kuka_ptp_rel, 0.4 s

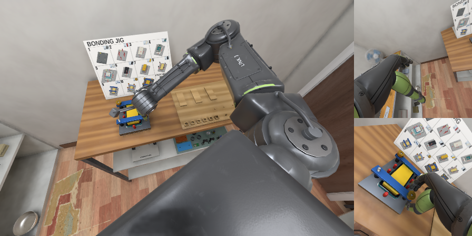R joints 94 34 -118 119 42 -76 112, 461 -126 72, 1 0 -100, 97 -23 1, 40, tips 15 19 124, 23 74 125, 6 74 125, -10 40 66, -22 39 59. L joints 125 70 -73 100 92 -106 31, 402 371 476, 0 0 -100, -100 0 0, 96, tips 15 12 123, 21 -106 124, 4 -106 125, -13 -107 122, -28 -104 102. Torso joints 421. Base. Head -37 56. Camera 79 -40 578, 45 -33 -83, -60 -80 0

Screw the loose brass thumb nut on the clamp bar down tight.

R: PTP_REL {A1 6.49, A2 7.79, A3 -8.22, A4 -0.83, A5 -0.95, A6 30.35, A7 -31.99}
R: GRIP(40.7)
L: PTP_REL {A1 -0.03, A2 0.06, A3 -0.01, A4 -0.15, A5 -0.02, A6 0.04, A7 -0.18}
